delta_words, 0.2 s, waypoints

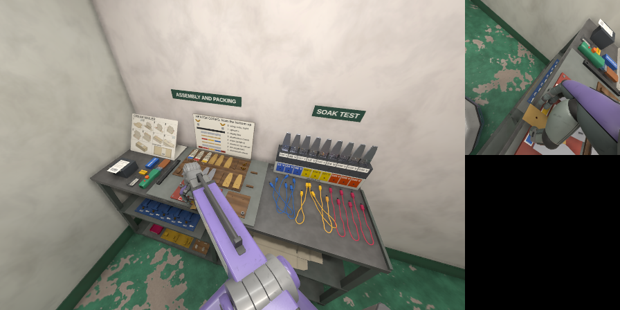R -216 752 536, 37 92 -14, -88 39 28, 45, tips 15 18 122, 24 77 123, 6 77 123, -8 32 78, -18 33 70. Base. Camera 1616, 0 62 78, 100 0 0

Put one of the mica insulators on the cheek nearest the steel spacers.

R left 4 down 12 near 4 tipnear 1 tipright 1 open 1t500500500i500500500r500500500l500500500 B500500500
